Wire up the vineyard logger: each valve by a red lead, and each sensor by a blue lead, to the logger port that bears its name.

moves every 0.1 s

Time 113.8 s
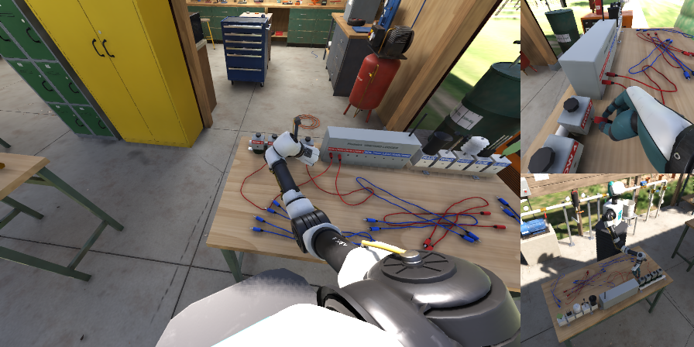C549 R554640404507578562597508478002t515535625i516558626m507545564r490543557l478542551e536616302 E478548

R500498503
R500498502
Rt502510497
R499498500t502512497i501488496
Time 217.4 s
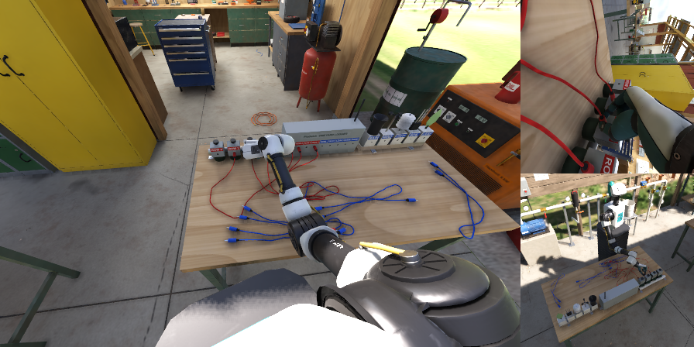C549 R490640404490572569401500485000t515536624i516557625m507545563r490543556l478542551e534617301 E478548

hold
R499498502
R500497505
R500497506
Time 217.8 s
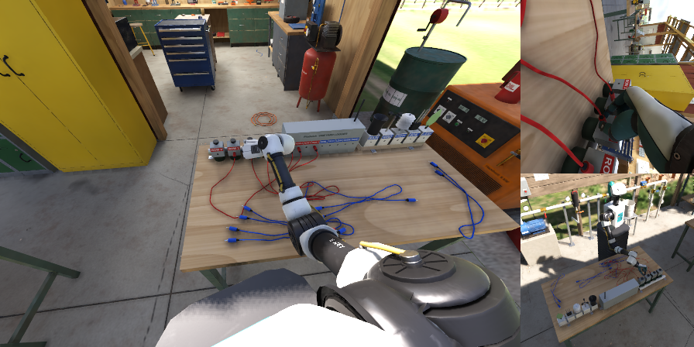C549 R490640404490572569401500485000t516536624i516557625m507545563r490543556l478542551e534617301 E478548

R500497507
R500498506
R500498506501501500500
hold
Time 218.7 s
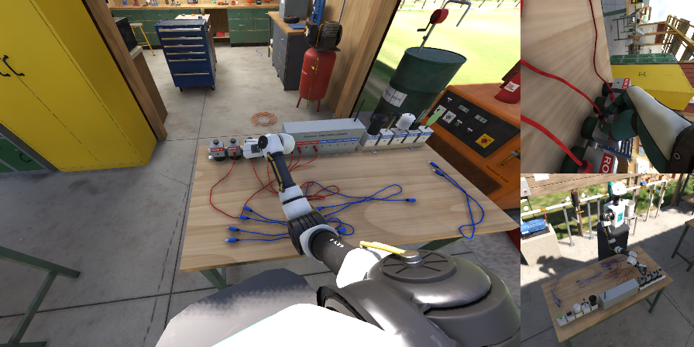C549 R490639405490572569401500485000t517536624i516557625m507545563r490543556l478542551e534617301 E478548

Rt501499500i500501500
Rt501497500i500503500
Rt500495500i500504500
hold
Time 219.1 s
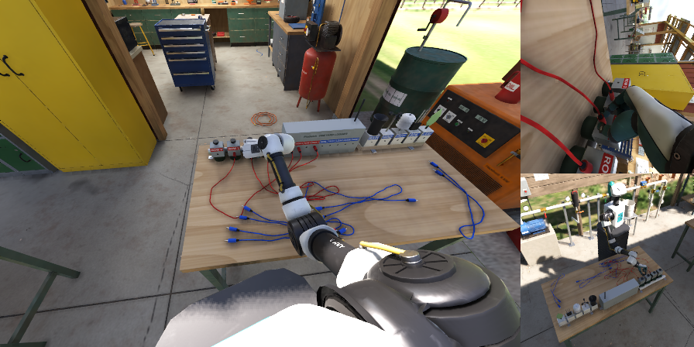C549 R490639404490572569401500486006t517531624i516561625m507545563r490543556l478542551e534617301 E478548

Ri500503500m500500502r500499502l500499501
Rt499499500r500497503
R500498497i499501500m500499507r500498506l501498505
R500500494502500500500t498500500i499501500m500499504l500499503
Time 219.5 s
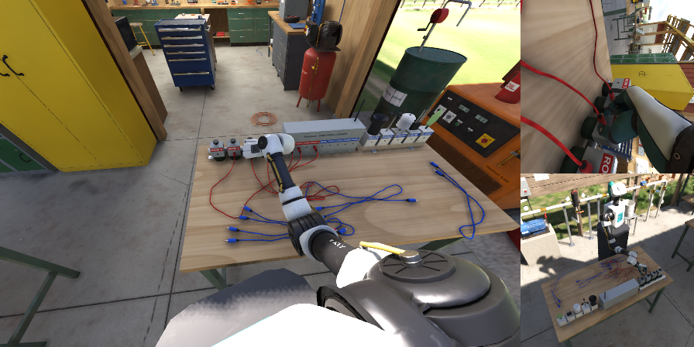C549 R490639404490572569401500486009t517530624i516563625m507544566r490540559l478541552e534617301 E478548

R501501490505501501500m499499507r500500503l501499506
R501503488506501501500m499500505r500500502l500499504
R501501488506501501500m499500505r500500502l501499504
R500500492m500500502r500500502l500500502
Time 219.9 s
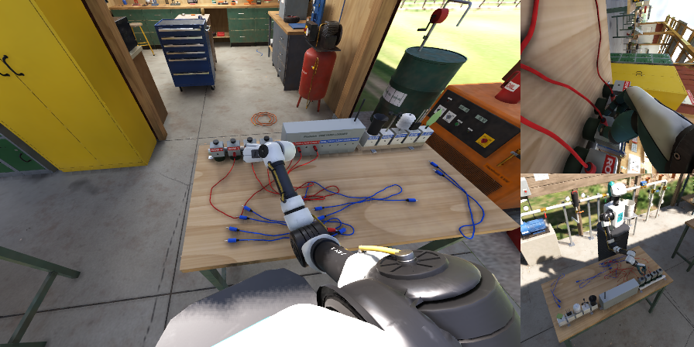C549 R490641401490566574401500487009t515530624i515564626m506543573r490540564l479539559e536621295 E478548

R500499496502500500500m500500501r500500502l500500501
R499499499501500500500r500500502
hold
hold
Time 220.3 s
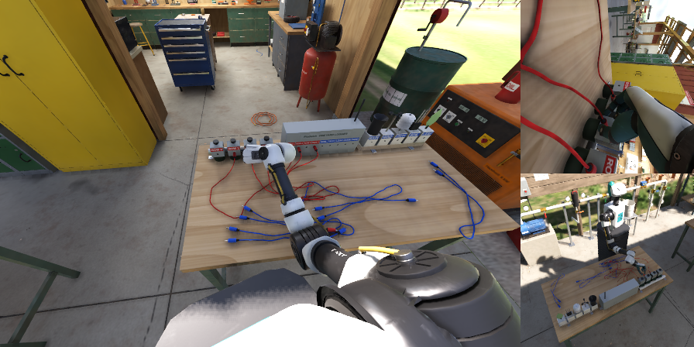C549 R490641400490566575401500487009t515530624i515564626m506543574r490540566l478539559e536622294 E478548

R499499499
R499501500t500504500i501495500
hold
Rt500504500i501494500
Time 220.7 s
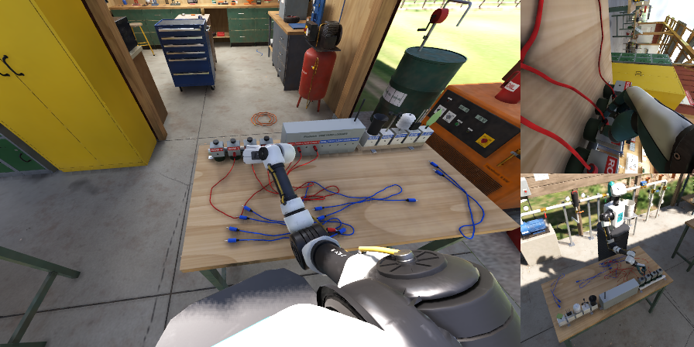C549 R490642401490565575401500487003t515533624i516560626m506543574r490540566l478539559e536621294 E478548

Rt500504500i500494500m500500501
Rt500504500i500495500
Rt500504500i501494500
Rt499500500i501498499
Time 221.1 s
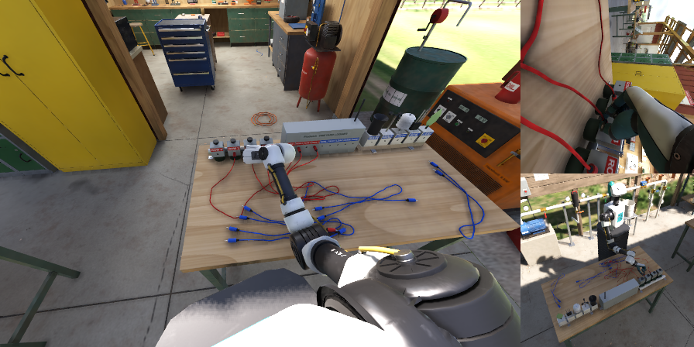C549 R490642401490566575401500487000t515536625i516556627m506543574r490540566l478539559e536621294 E478548

Rt500504498i501494497m500500499r500500499
Rt501509497i501491496m500500497r500500497l501500497
hold
Rt501505499i501495499m500500497r500500497
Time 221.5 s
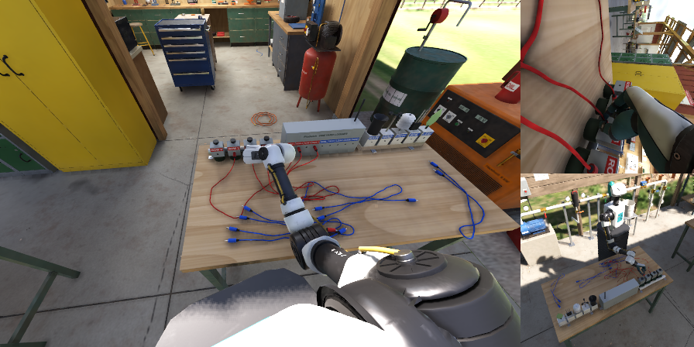C549 R490642401490566575401500487000t515536624i516554625m506543572r490540563l479539557e536621294 E478548

R499497499t500505499m500500497r500500497l500500498
R499495501i501494498m500500497l500500498
R499495504m500500497r500501498l500501498
R500496506t501507498i501493498m500500497r500501498
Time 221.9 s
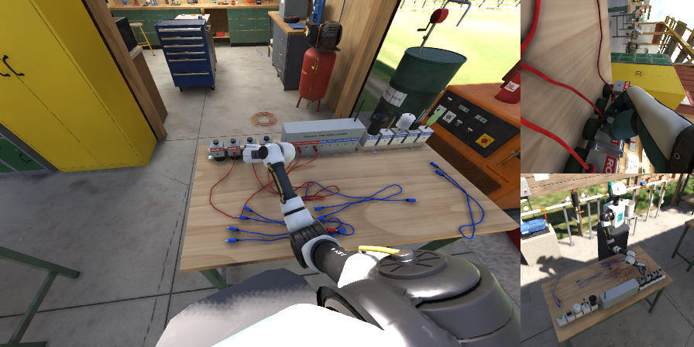C549 R490641401490566575401500487000t516536625i517554625m506543568r491540560l479540554e535621295 E478548

R500497509t500508498i501492498m500500497l500501498
R500496511t500510497i501491497m500500497r499501498
R499496513t499511496i501490496r499501498l500501498
R500496515t499513496i501489496m500501498r500501498
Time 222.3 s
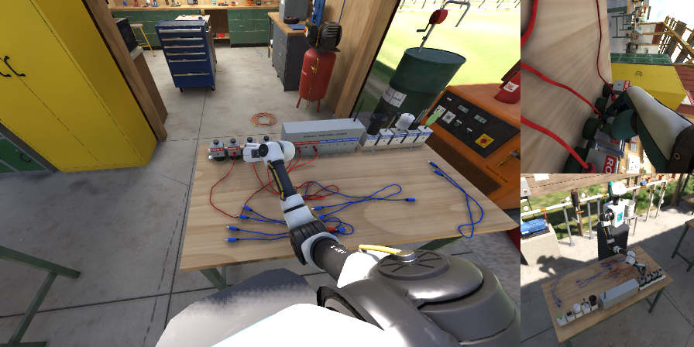C549 R490641403490566574401500486000t517535625i517552625m506543565r490541558l478541552e535620298 E478548

Rt500515495i502488495m500501498r500501498l500501498
Rt500515495
R501497511m500501499r500501499
hold
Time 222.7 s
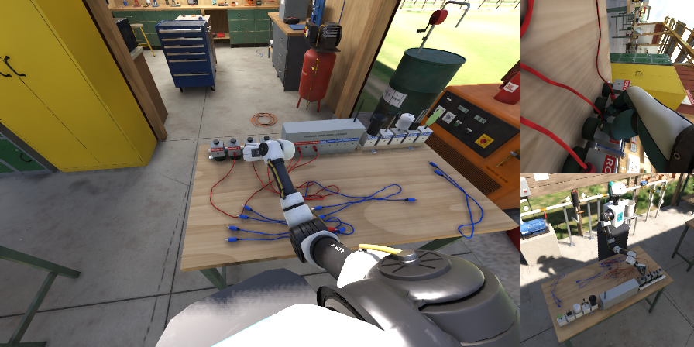C549 R490641404489567574401500486000t518536624i518553625m506545563r490542556l478542551e535619299 E478548

hold
R500498503
R499498497
R499499497t498509497i500493497m500499502r500500502l500499501
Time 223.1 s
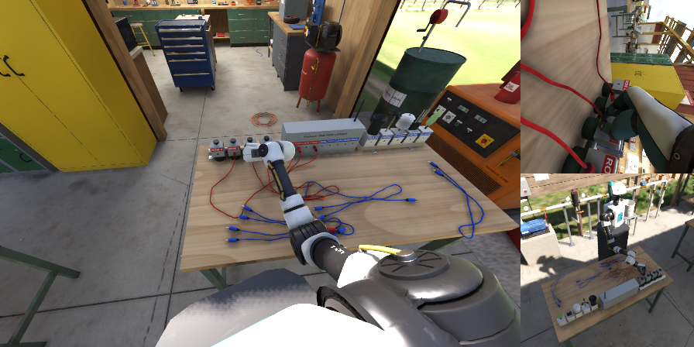C549 R490641403490566575401500487000t516536624i517553625m506545563r490543556l478542551e535620297 E478548

Rt499500499i499503499m500499504r500499504l501498505
R499498498t499494500i498510500m500499509r500499506
Rt499493500i499510500m500499508r500499504l501499507
Rt499494501i499510501
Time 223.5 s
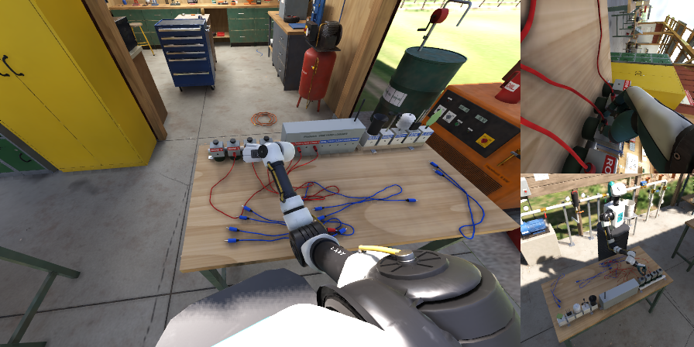C549 R490641402490566575401500487007t515531624i516562625m506544572r490541562l479539557e535621295 E478548

Ri499504500m500500502r500500502
Rt500499500i499500500m500500502
R500496497t500501500i500499500r500500502
R501488490
R502481483r500500502
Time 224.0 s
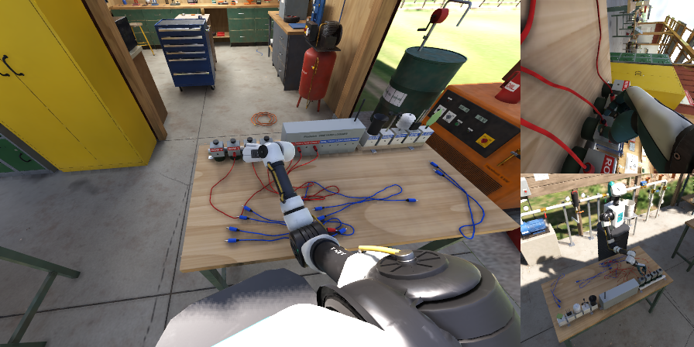C549 R490640401490565575401500487009t515529625i515564625m506543574r490541564l479540559e535621295 E478548

R501483485r500499501
hold
Rr500499501
hold
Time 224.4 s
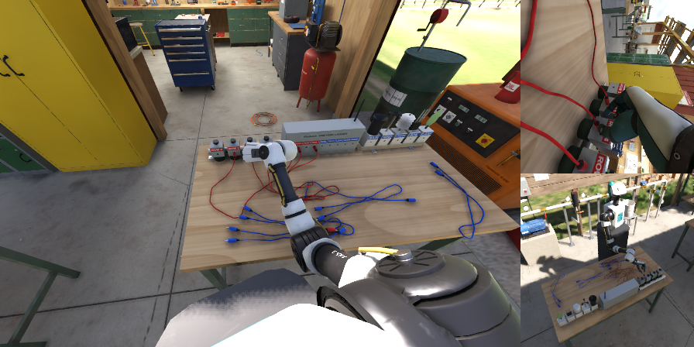C549 R491636398490566575401500487009t515530625i515564625m506543574r490540565l479540559e536622293 E478548

hold
hold
R500498498
Rt500496501i499506502
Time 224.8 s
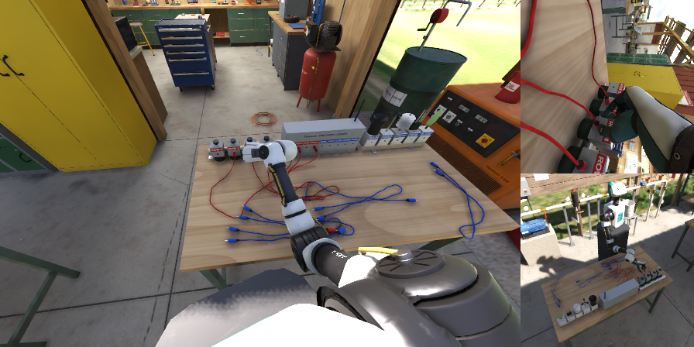C549 R491636398490565575401500487009t515530625i515564626m506543574r491540566l479540559e536622293 E478548

Rt500483502i499519502
Rt500469501i499532500
Rt500464498i500533497
Rt500474496i501523496
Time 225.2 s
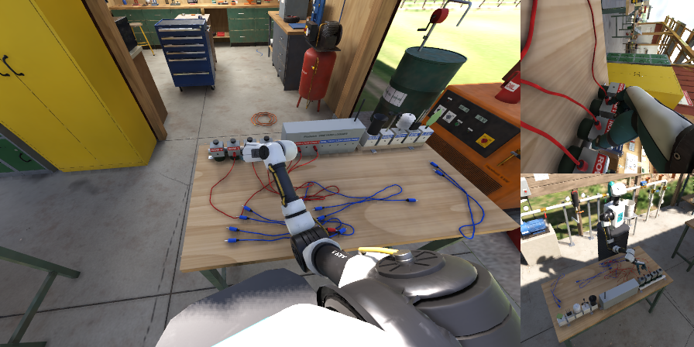C549 R491636398490566575401500487060t515497625i514599626m506544575r491540566l479540559e536622293 E478548

Rt500486497
hold
hold
R509498495499504500500t500505501i500495501
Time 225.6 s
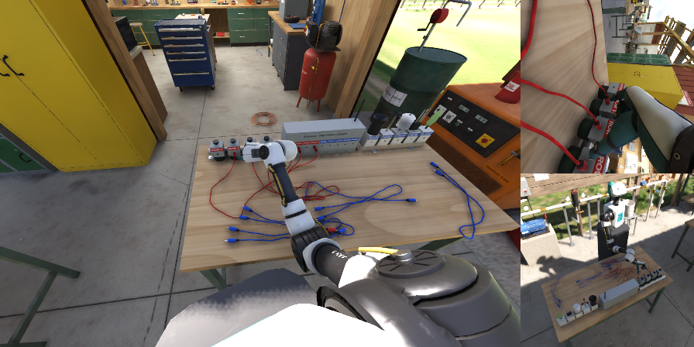C549 R491636398490566575401500487071t515488623i515606624m506544575r491540566l479540559e536622293 E478548

R521499491497509500500t500515502i500489502
R533500486495516500500t500515499i500487501
R539499485493521500500t500512496i500487495
R540499484492525501500t500509490i500489490
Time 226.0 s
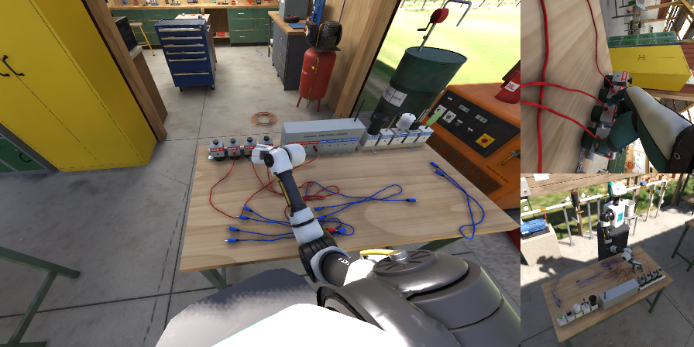C549 R504636393506571570400500509045t515505622i515588623m506544575r491540566l479540559e542625288 E478548

R539499485491527501500t501511484i501488483
R538501486490529502500t501511486i501489487
R536500487491529503500t501512491i501490492
R535500488491530504500t501511497i501490498
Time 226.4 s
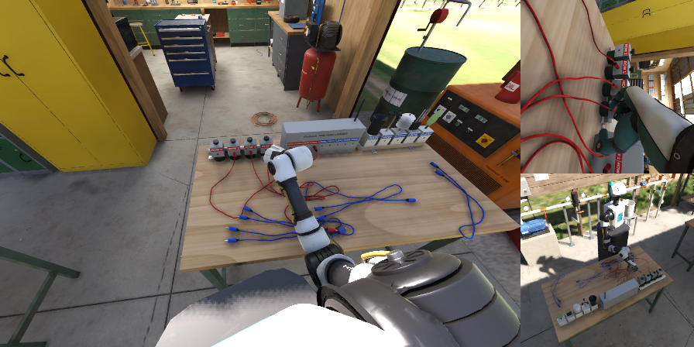C549 R520637388527579555410499545024t516519607i517574608m506544575r491540566l479540559e546627283 E478548

R534500488491530505500t501512499i501488500
R532499490492531506500i501489501
R531499490492531507500i501495500
R530499490493531508500t500503500i500497500
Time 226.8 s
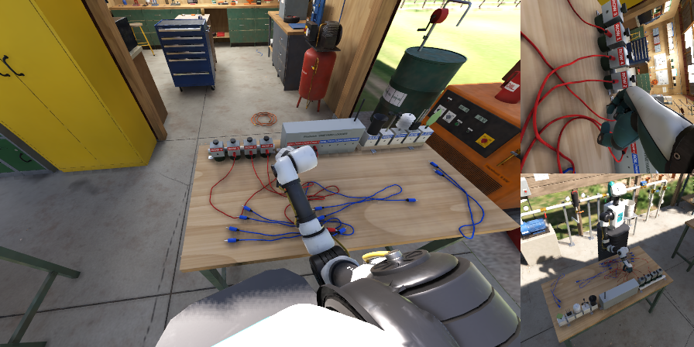C549 R533638383537587532435500576008t517530606i518563608m506543574r491540566l479540559e549627281 E478548

R529499491494531508500t500495500i501497499m500500499
R529499491495532509500t500498499i501495498m500500497r500500497l500500498
R528499492496531509500t500502500i500499500m499500500r499500500l500499500
R528499492497531510500t500504500m500500501
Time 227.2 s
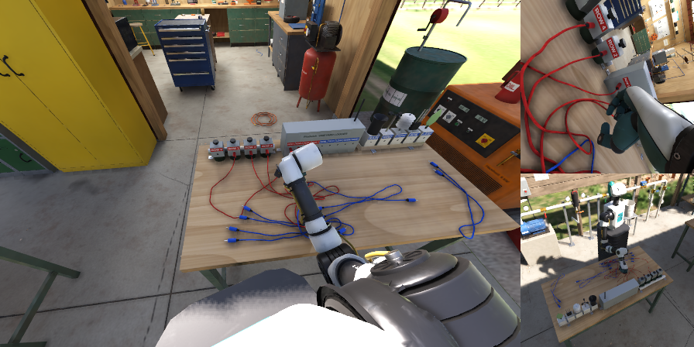C549 R544638380535593511471500596007t517529606i518560607m506543573r490540565l479539559e554626283 E478548

R527500492498531510500t500504501l500500501
R527499491499532510500t500500499i500499499
R525500491500532510500t501502498i501496498m500500497r500501498l500501498
R525500491501532511500t500501500i500501500m500500501r501500500l501500500
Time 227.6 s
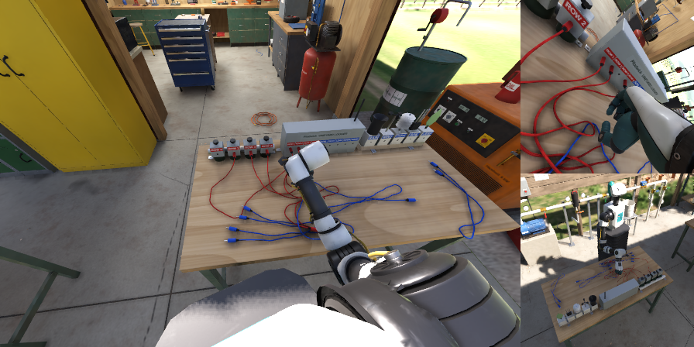C549 R554639376523597497513500599004t518532605i519559607m506543573r490540565l479540558e560625283 E478548

R524501491502531511500m500500501r500500501l500500501
R523501491504531510500i499502501
R522502492505531509500
R520503492505530508500
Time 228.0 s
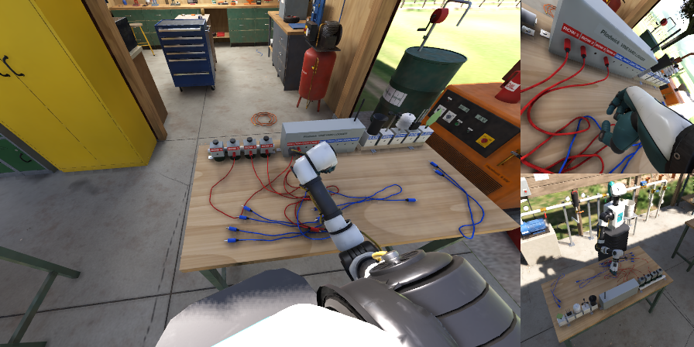C549 R562641373508600496551500586005t517533606i518561608m506543574r490540566l478539560e568623283 E478548

R518506493505528508500
R513509494505521506500
R510512495503514503500
R505509497501507501500
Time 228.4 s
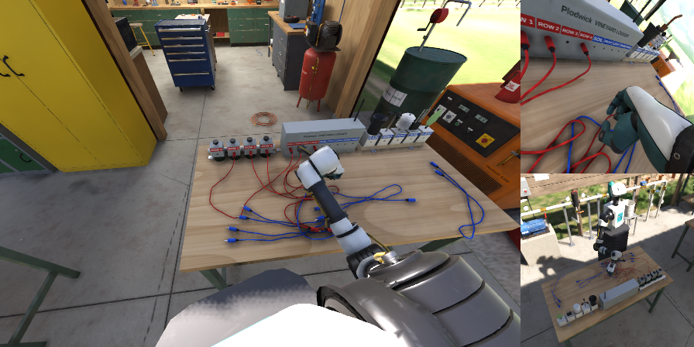C549 R567645371500600500572500570005t517533606i518561608m506543574r490540566l478539560e572622281 E478548

hold
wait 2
R499498499
R499500499
R500509499501502500500
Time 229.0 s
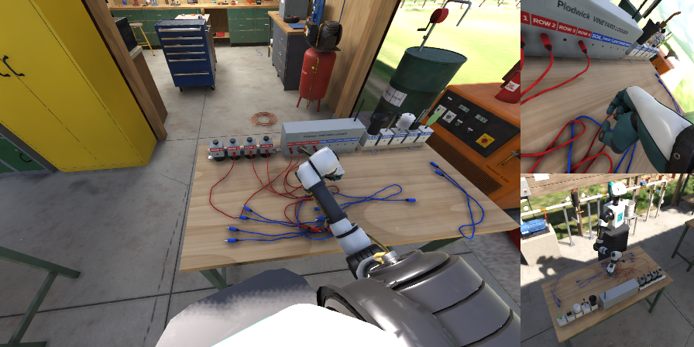C549 R567645371500600500572500569005t517532606i518561608m506543574r490540566l478539560e572622280 E478548

R501519499501504500500
R501526498500505500500
R501525498500505500500
R500520499
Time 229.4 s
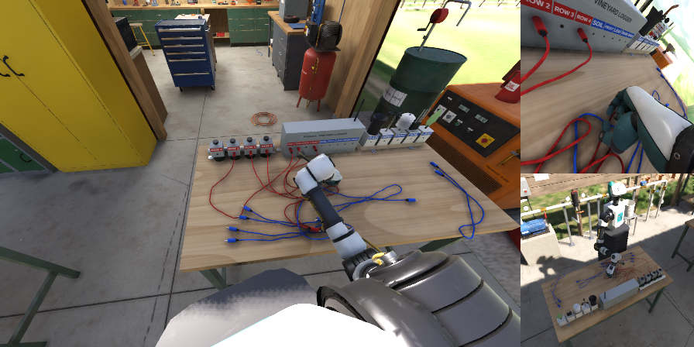C549 R568654371500600500576500565005t517532606i518561608m506543574r490540566l478539560e569624278 E478548

R500512499
R499506499
R499502500
R499500500
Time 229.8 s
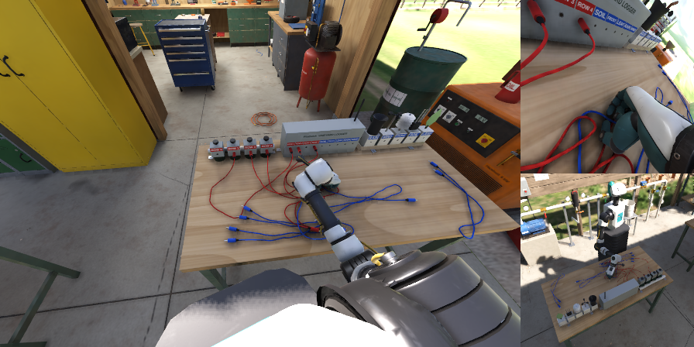C549 R568658371500600500577500564004t517532606i518561607m506543574r490540566l478539560e568625277 E478548

hold
hold
Rt500505500i500496500
hold
Ri500495500
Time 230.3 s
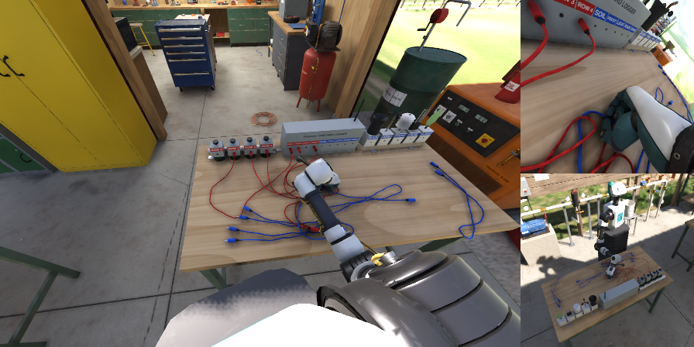C549 R568658371500600500577500564000t517537606i518558607m506543574r490540566l478539560e568625277 E478548

Ri500496501
Ri500496501
Rt500501500i500496500
Rt500502500i501495500
Rt500504500i501495499
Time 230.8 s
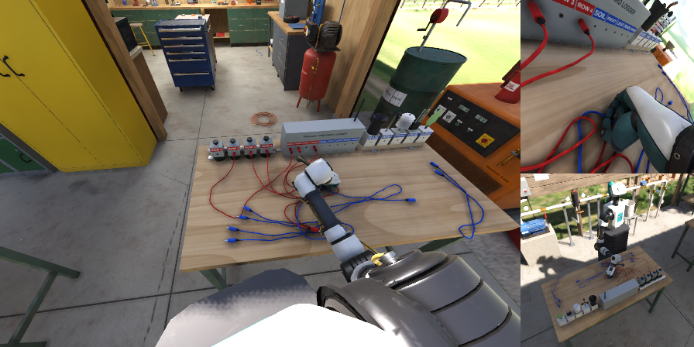C549 R568658371500600501577500564000t517538607i519554608m506543574r490540566l478539560e568625277 E478548

Rt500505500i501495499
Rt500503499i500497499
Rt500503498i500497498m500500499r500500499l501500499
Rt500505497i501494497m500500497r500500497l501500497
hold
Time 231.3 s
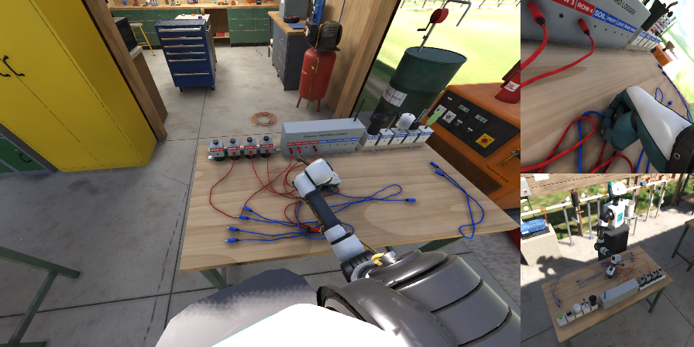C549 R568658371500600501577500564000t518538607i519553608m507543572r490540565l479539558e568625278 E478548

Rm500500497r500500497
R499499499i501495497m500500497r500500497l501500498
R499497499t500505497m500500497l501500498
R499495499m500500497r500500497l500500498
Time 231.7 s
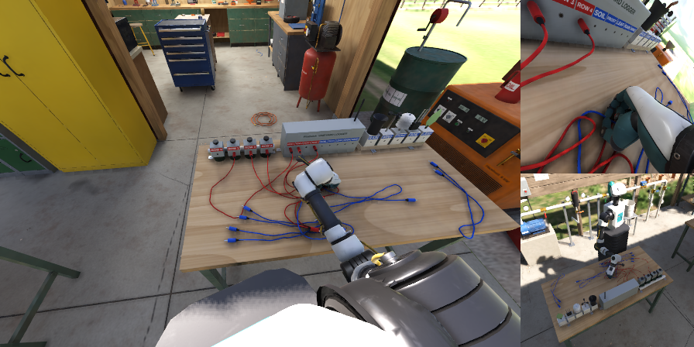C549 R568658371500600500577500564000t518538607i519553608m507543569r490540561l479540556e568625277 E478548

R499492500m500500497r500500497l500500498
R499489500m500500497l500500498
R499487500r500501498l500501498
R499490499m500501498
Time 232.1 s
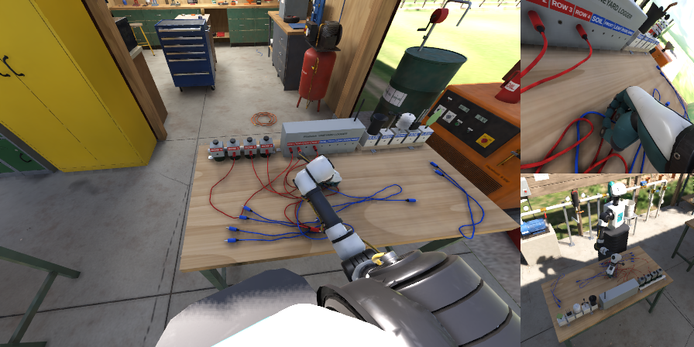C549 R568654371500600500577500564000t518538607i519553608m507544566r490540559l478540553e569624278 E478548

hold
R499497499r500502499l500501499
hold
hold
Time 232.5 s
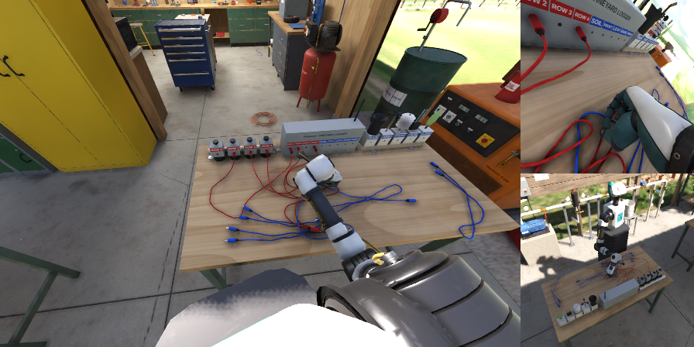C549 R568653371500600500577500564000t518538607i519553608m507545565r490542557l478541552e569624278 E478548

hold
R507492502502499497500t500506497i501494497
R516485503504498494500t500508495i501492495m500500499
R525475505506497491500t501508495r500501499
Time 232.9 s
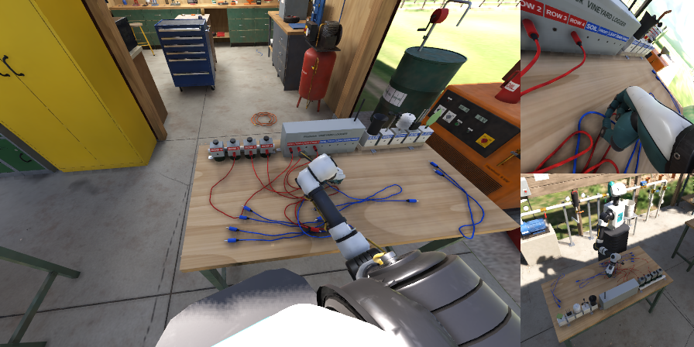C549 R572650372505600503576494565000t518539607i519552608m507545564r490542557l478541552e571623278 E478548

R529468505507496489500l500500499
R531460506507496487500m500501499
R530457505507496485500
R527454505507496485500
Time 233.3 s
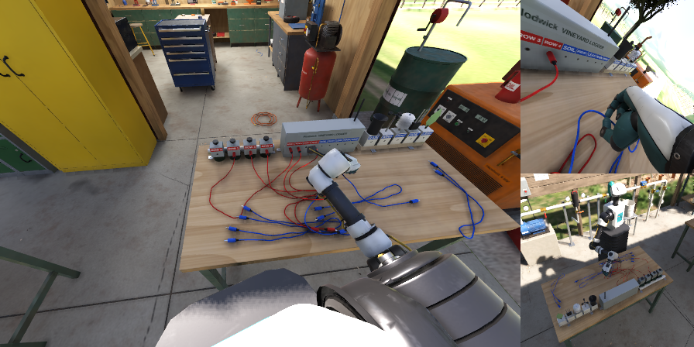C549 R585636375521597513570475567000t518539607i519552608m507545563r490543556l478541551e583617278 E478548

R525452505506496484500r499500499
R522451504506496484500
R520451504506497484500
R519449504507499484500
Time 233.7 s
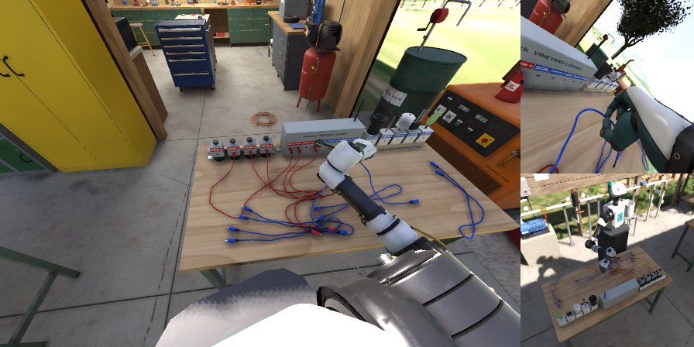C549 R594617377540589523559456568000t518539607i519552608m507546563r489543556l478541551e594608279 E478548

R518449503507501484500
R516449503508503484500
R514449503509504485500
R512448502511506486500
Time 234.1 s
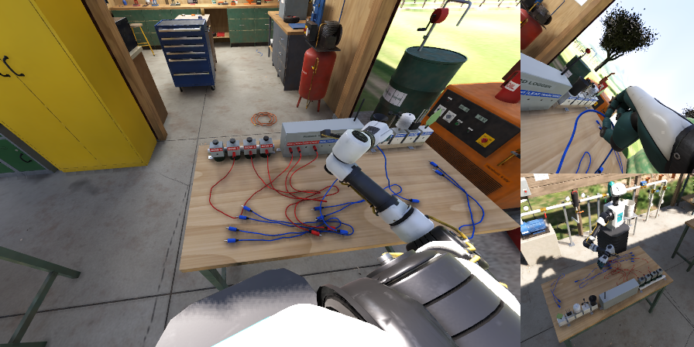C549 R601597379557576530551438560000t518539607i519552608m507546563r489543556l478541551e600600283 E478548

R511448502512507487500
R510449502512508488500
R510448502513508488500
R508448501514508490500
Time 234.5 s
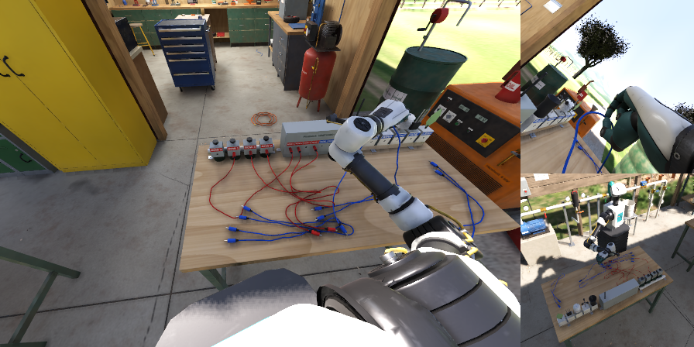C549 R606578380571561535546422543000t518539607i519552608m507546563r489543556l478541551e599597288 E478548

R508447501515508491500
R507445501515508493500
R506446501514507494500
R504445500514506497500
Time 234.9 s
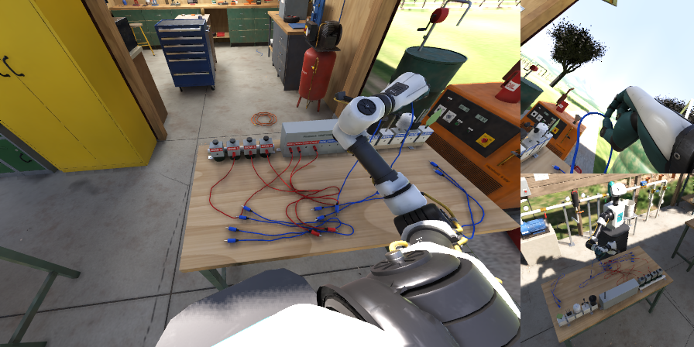C549 R609557380579548538542412523000t518539607i519552608m507546563r489543556l478541551e596595295 E478548

R504445500515505498500
R503444500516503500500
R502445500515501502500
R501447499515499503500
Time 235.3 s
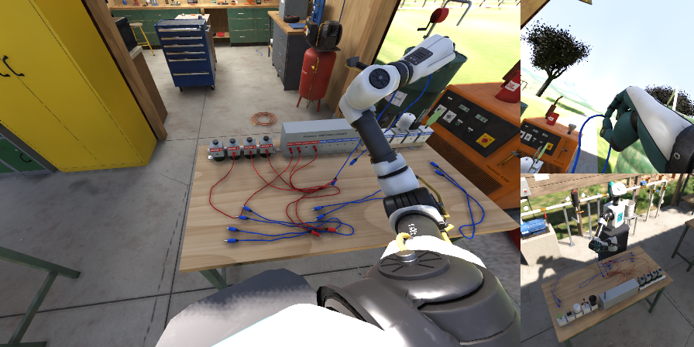C549 R611536381580541544544410504000t518539607i519552608m507546563r489543556l478541551e590592304 E478548

R501452499513498503500
R500460499511498503500
R499468499509498503500
R499481499
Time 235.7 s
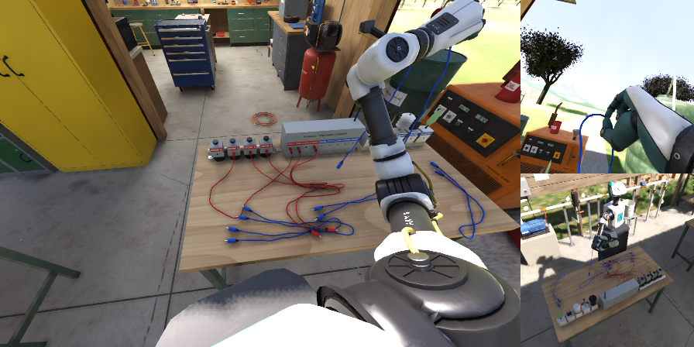C549 R611522381577538551548413493000t518539607i519552608m507546563r489543556l478541551e585587312 E478548

R499491499503499500500
hold
R499498498
hold
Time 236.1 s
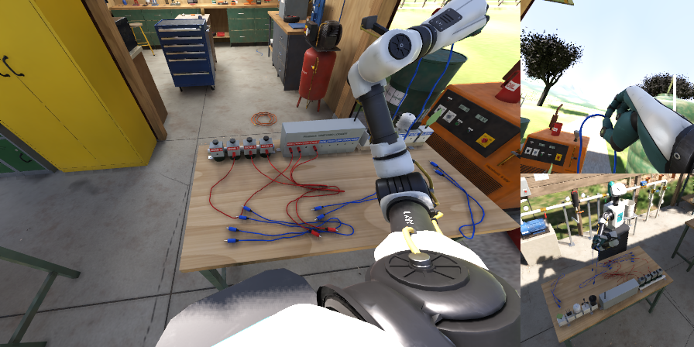C549 R612521381577537552548413492000t518539607i519552608m507546563r489543556l478541551e585586312 E478548

hold
hold
R498498499
hold
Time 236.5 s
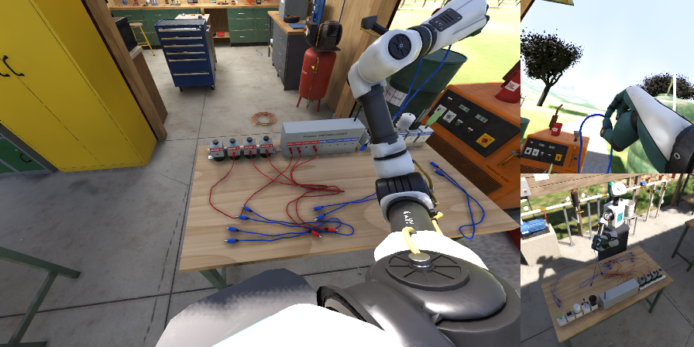C549 R611521381577537552548413492000t518539607i519552608m507546563r489543556l478541551e585586312 E478548

R498498498
R498498498
hold
hold
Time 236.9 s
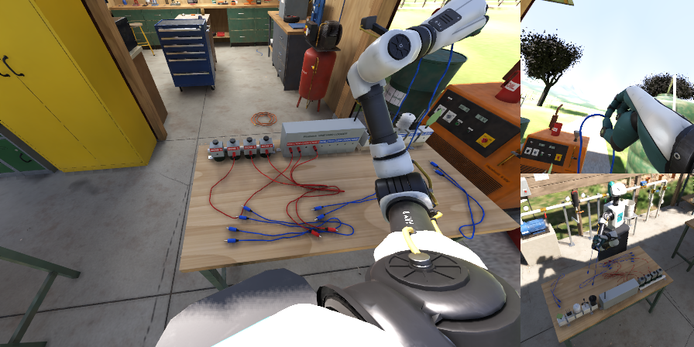C549 R611521381577537552548413492000t518539607i519552608m507546563r489543556l478541551e585587312 E478548

hold
hold
hold
hold
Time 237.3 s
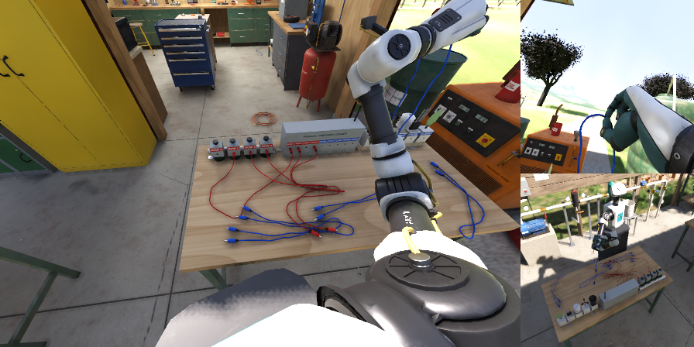C549 R611521381577537552548413492000t518539607i519552608m507546563r489543556l478541551e585587312 E478548

hold
hold
hold
hold
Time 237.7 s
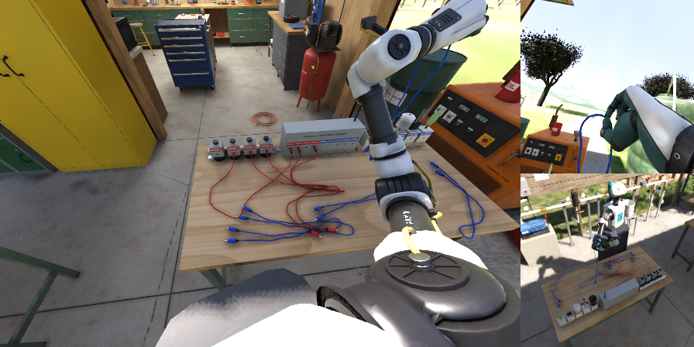C549 R611521381577537552548413492000t518539607i519552608m507546563r489543556l478541551e585587312 E478548

hold
hold
hold
hold
